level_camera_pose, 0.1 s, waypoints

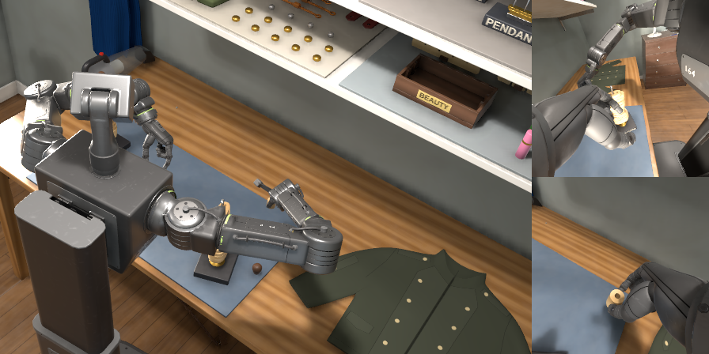R 176 1380 1312, -31 93 19, 52 0 85, 11, tips 13 23 104, 12 55 105, 6 38 52, -8 35 48, -18 35 43. L -163 1227 1277, -10 87 -48, -97 1 23, 25, tips 13 -14 104, 13 -65 105, 5 -37 62, -8 -34 55, -18 -33 50. Base. Camera 1596, 8 70 71, 99 -11 0
R544845578469593519552500585011t500500500i500500500m500500500r500500500l500500500 L459807569490587452403501523025t500500500i500500500m500500500r500500500l500500500 B500500500

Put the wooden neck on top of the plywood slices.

R538838574463593509525500597000t501512497i502488497l501499501 L459807569489587453403500523024i500501500l499500499 B499500500
